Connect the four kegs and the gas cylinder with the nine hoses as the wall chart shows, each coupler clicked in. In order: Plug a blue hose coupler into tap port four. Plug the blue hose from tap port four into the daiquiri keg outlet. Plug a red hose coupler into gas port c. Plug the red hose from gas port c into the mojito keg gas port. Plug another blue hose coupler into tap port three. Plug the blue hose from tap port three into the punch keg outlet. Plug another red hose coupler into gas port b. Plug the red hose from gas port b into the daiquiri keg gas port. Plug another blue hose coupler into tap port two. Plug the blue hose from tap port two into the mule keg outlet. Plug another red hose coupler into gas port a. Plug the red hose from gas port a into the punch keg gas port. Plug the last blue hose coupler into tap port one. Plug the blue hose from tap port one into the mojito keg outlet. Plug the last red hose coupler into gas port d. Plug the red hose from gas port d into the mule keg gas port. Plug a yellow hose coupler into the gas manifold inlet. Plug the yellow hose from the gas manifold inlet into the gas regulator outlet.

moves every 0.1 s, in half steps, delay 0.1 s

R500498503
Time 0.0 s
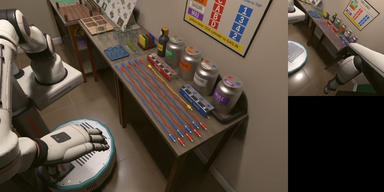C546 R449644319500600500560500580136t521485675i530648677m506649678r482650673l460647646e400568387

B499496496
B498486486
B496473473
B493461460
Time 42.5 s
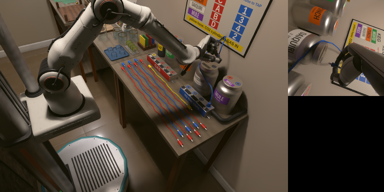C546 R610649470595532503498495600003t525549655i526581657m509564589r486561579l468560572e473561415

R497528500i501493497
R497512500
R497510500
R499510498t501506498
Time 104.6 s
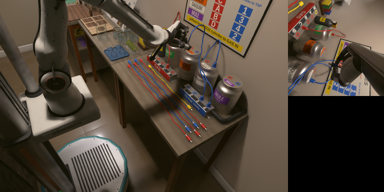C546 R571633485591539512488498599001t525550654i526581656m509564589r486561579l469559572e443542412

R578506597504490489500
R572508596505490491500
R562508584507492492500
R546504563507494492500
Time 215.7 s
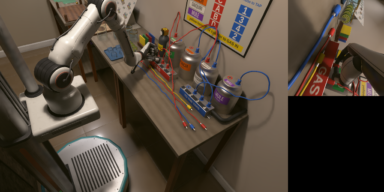C546 R535698543592535520481495598001t522551653i526582656m509564589r485562579l469559572e458580461

hold
R499510496t503508497i502491496
R499502498t501500500i500499500l500500501
R496500498t500499500i500501500l500500501
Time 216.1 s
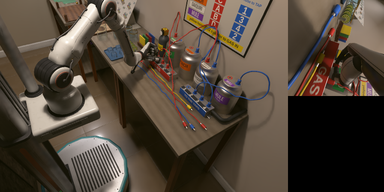C546 R535698543591536519481496598002t522550653i526582657m509564589r485562579l469559572e457579461

R491500495t500499500i500502500l501500500
R479496493t500499499i500502499l501500500
R467490488501502502500t500498499i500502499
R459484469503504516500t501494501i499507500m500499506r501497504l501498503
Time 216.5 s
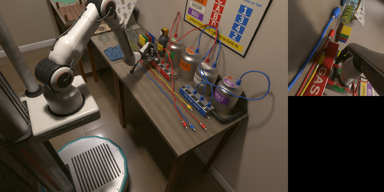C546 R532698543591536519481496598005t522548653i526584656m509564589r485562579l468559572e455577461

R456480448506508533500t502495501m500499508r500498504l501498504
R454472427509516549500t502497501m500499508r500497509l501497508
R450470412510522561500t502499501m499500509r500499506l501499505
R456466407512528562500m499500508r500499503
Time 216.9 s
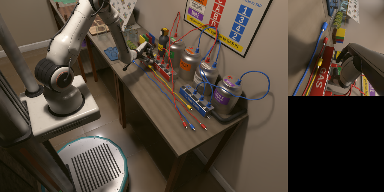C546 R521694530580559515491487599012t523543654i525591657m509563597r486558586l469556578e449561450

R465466405512534562500m500499506r500500503l501500502
R474466408512540560500m500500503l501500502
R483466411512544557500m500500502r500500503l500500502
R492464414511548552500r500500503l500500503
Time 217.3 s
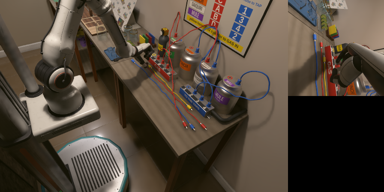C546 R512689511549587507524479595013t524543655i525591657m509562604r486558590l470556581e442548432

R499464416510550551500
R504466422510554548500r500499502
R511466424514562546500r500499502
R514468428514564543500r500499501
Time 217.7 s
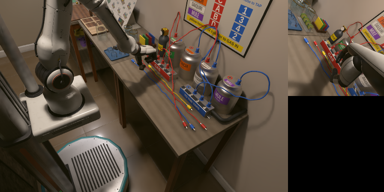C546 R510683493516599504564487575013t525543655i525591657m509562605r486558593l469556584e435541419

R516470433514562540500
R520470435514566540500
R523474436514564537500
R526476433513566536500
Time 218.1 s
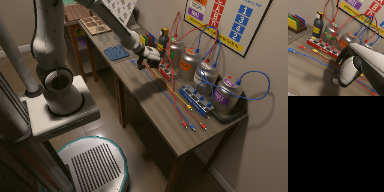C546 R511677481490598516593504536013t525543655i525591657m509562605r486557594l469556584e430539412

R525478432513568536500
R528478429510570535500
R528480426505570535500
R528484426501570533500
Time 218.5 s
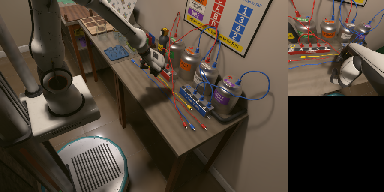C546 R516672468477591535595528488013t525543655i525591657m509562605r486557594l469556584e429538408

R530488425498572532500
R532492425494572531500
R534496427490572529500
R534502427486574527500
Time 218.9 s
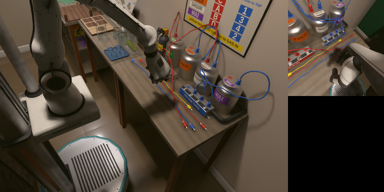C546 R522670453479585548567548444013t525543655i525591657m509562605r486557594l469556584e433539408

R535506428484576525500
R536512433481572521500
R537516434477572519500
R539522433474574518500
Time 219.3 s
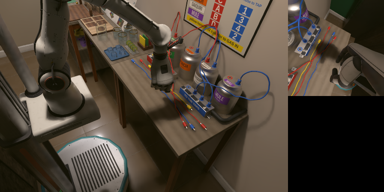C546 R530671438491588547517548414013t525543655i525591657m509562605r486557594l469556584e445543410

R541526436473572514500
R542532438469572512500
R544536439466572509500
R546544445463570504500
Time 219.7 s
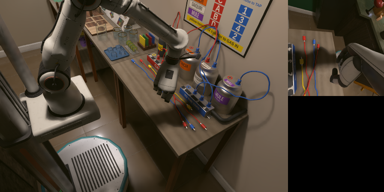C546 R539678424503595530463529411013t525543655i525591657m509562605r486557594l469556584e463553414

R547552450461568503500
R549562456460566499500
R549566466462560494500
R544570478464554493500
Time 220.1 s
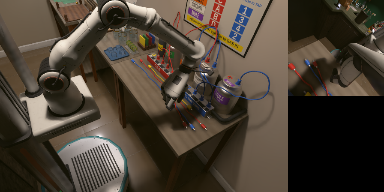C546 R550689412509600499424506436013t525543655i525591657m509562605r486557594l469556584e483574418

R538570490467546491500
R533568499471538490500
R525560506478530489500
R518544506484520490500
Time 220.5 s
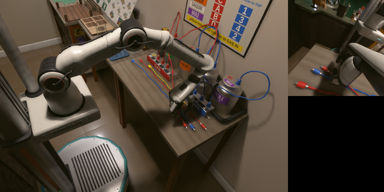C546 R558704409509596473407498464013t525543655i525591657m509562605r486557594l469556584e494598421

R508520504
hold
hold
hold
